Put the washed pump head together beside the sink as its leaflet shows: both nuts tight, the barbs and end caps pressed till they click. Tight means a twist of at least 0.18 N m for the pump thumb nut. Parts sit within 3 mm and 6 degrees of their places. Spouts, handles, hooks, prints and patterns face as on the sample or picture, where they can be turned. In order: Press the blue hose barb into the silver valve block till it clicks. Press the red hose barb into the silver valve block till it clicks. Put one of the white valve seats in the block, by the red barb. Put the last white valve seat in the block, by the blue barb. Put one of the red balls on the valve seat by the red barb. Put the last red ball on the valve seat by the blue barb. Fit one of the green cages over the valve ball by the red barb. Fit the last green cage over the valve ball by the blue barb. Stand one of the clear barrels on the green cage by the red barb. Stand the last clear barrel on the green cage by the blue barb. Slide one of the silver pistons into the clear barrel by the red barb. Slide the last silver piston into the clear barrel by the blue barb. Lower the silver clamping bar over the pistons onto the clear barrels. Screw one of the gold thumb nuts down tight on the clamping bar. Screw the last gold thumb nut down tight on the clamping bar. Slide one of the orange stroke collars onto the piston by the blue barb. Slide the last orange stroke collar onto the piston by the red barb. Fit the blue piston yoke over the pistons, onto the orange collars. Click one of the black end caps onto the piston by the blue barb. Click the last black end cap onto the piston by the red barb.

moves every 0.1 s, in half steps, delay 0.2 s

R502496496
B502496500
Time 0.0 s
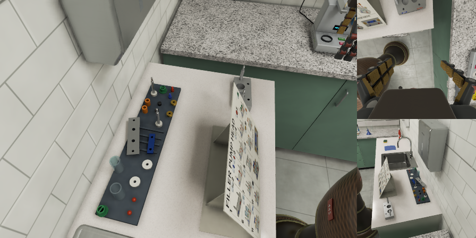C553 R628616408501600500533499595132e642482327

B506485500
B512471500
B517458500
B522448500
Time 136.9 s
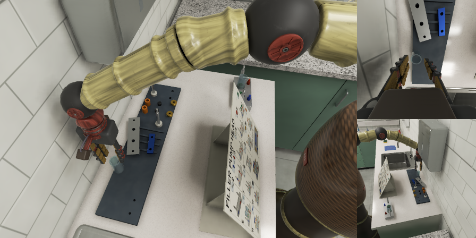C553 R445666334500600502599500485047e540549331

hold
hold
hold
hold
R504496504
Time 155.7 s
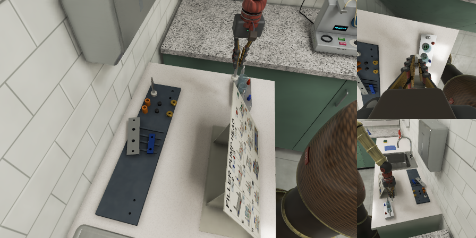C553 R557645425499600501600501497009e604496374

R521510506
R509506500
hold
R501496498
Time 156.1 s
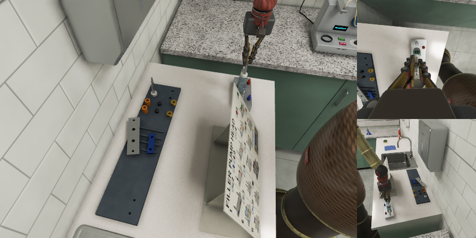C553 R565647430500600501600500490009e607497377

hold
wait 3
R498496495
hold
hold
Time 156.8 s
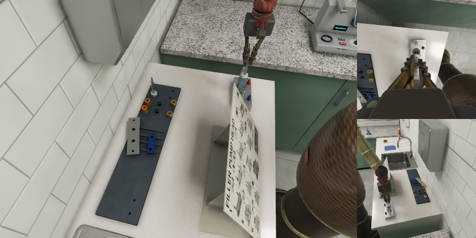C553 R566647430500600501600500491009e607497377

hold
R505500498507502499500
R504502500514502498500
R504506497513500500500
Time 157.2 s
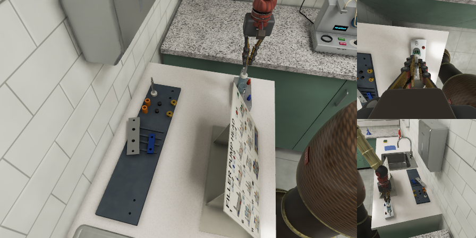C553 R565647429500600501600500490009e607497377

R500506496
R502508496
R502508501
R503516499
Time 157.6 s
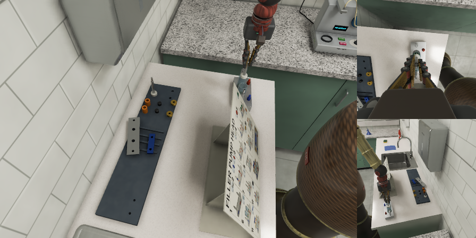C553 R565649429500600508600500490009e607497375

R502526496
R504536493
R504548493
R505560494
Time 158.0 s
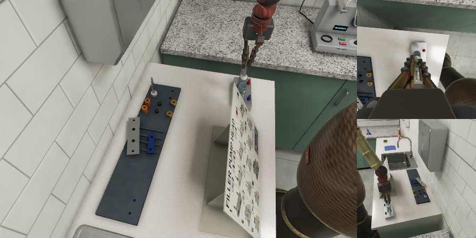C553 R565650430500600508600500490009e606498376

R502542496
R504530496500500500500
R505524494
R505518494
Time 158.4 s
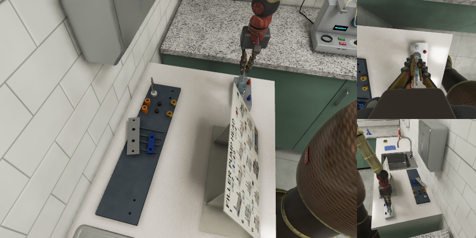C553 R565659430501600508600500490009e603502380

R505514494
hold
R503510495
hold
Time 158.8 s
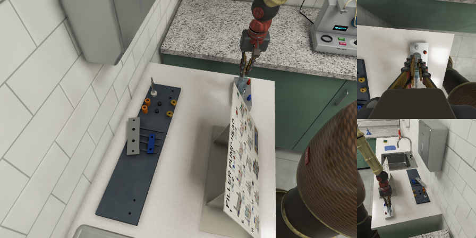C553 R565661430500600509600501490009e602504381

hold
hold
R504502496
R504496496
hold
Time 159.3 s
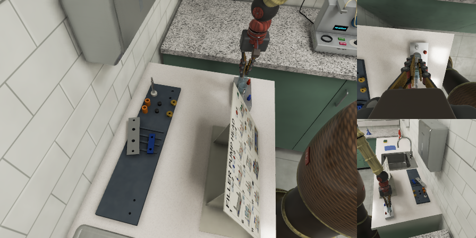C553 R565661430501600509600500490009e602504381

hold
R504496496500500500510
R503494495
hold
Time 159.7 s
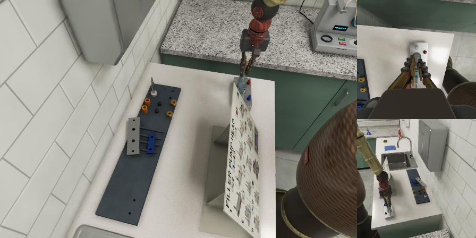C553 R565661430501600508600500490009e602504381

hold
hold
hold
hold
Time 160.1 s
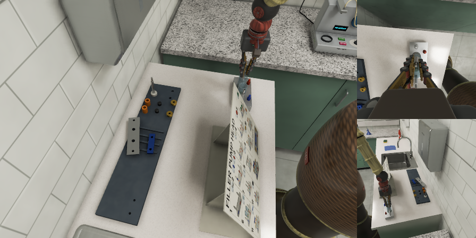C553 R565661430501600508600500490015e602504380

hold
R503496499493500501500
R503494499486500502500
R500494500486500502500
hold
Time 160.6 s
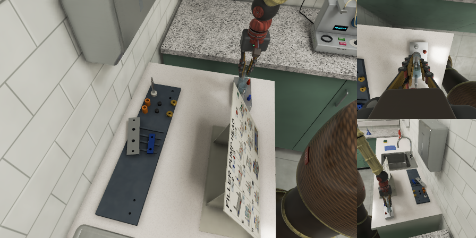C553 R565661430501600507600500490019e602504381

hold
hold
hold
hold
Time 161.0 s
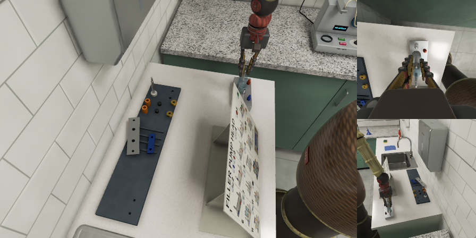C553 R565661430500600500600500490019e603505383

R503484499
R503472499
R501462498
R503462495
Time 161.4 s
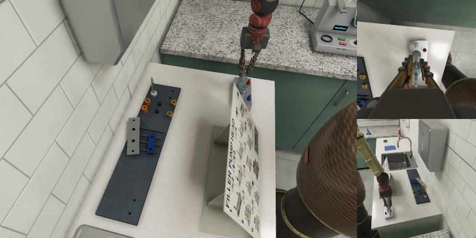C553 R565660430500600500600500490019e603504383

R502458496
R502460496
R501464498
R502468496
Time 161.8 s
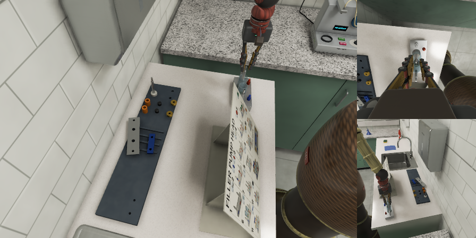C553 R566653430500600501600500490019e605500380

R502476496
R499482497
R497488496
R495492497
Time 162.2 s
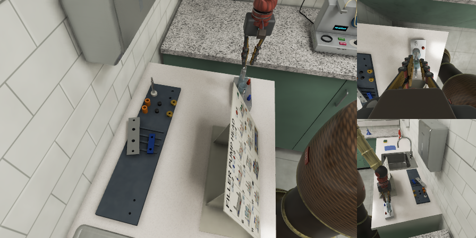C553 R566647430500600501600500490019e607497377

hold
hold
hold
R502498496500500500481
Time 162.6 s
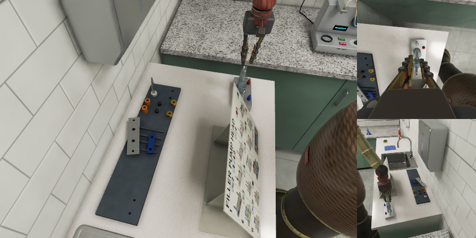C553 R565646430500600501600500490019e607496376

hold
hold
hold
hold
hold
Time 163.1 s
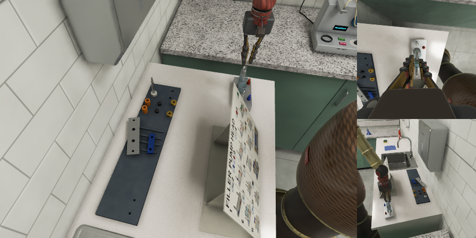C553 R565646430500600500600500490010e607496377

hold
hold
hold
hold
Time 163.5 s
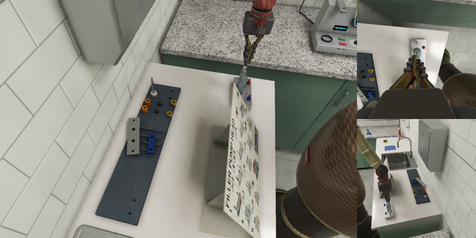C553 R565646430500600500600500490000e607496377

R503500499
R503504499
R504510497
R502514496
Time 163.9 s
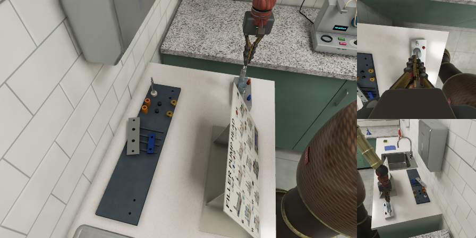C553 R565646430500600500600500490000e607497377

R502516496
R502516496
R502516496
R502516496
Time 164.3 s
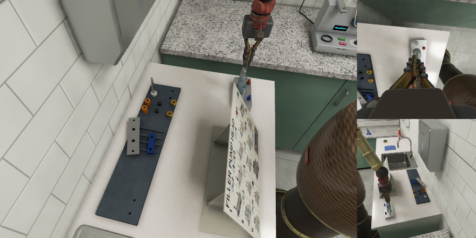C553 R565650430500600500600500490000e606498378

R502514496
R503518495
R503526495
R503532495
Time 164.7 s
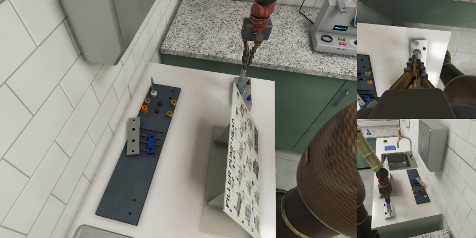C553 R565652430500600501600500490000e605500380

R504536496
R504540496
hold
R504540496497500501500
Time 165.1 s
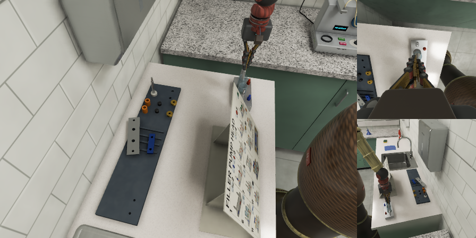C553 R565652430500600501600500490000e604501380

hold
hold
hold
hold
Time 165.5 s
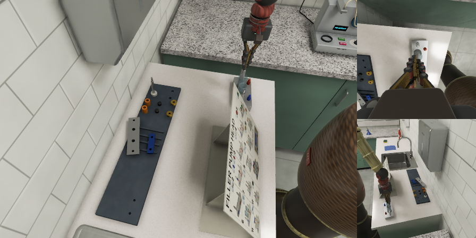C553 R564652430499600501599501490000e604501380

R506526492
R506512492
R504500496
R504490497
